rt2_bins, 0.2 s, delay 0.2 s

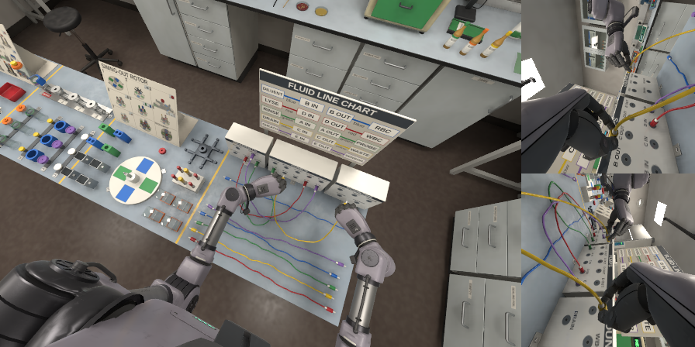R 486 -209 167, 76 -1 -65, 20 95 23, 2, tips 15 34 125, 21 57 126, 5 45 62, -12 43 56, -28 40 51. L 485 58 166, 78 -21 -59, -19 82 -54, 2, tips 15 -34 124, 21 -57 125, 5 -45 62, -12 -43 56, -28 -40 51. Base. Camera 211 23 925, 33 15 -93, 42 -91 0

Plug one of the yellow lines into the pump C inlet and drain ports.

0 133 128 105 128 128 132 254 128 128 128 128 128 128 128 128 128 128 128 128 128 128 128 133 117 106 127 130 126 255 127 129 127 128 128 128 128 128 128 128 128 128 128 128 128 128 128 128
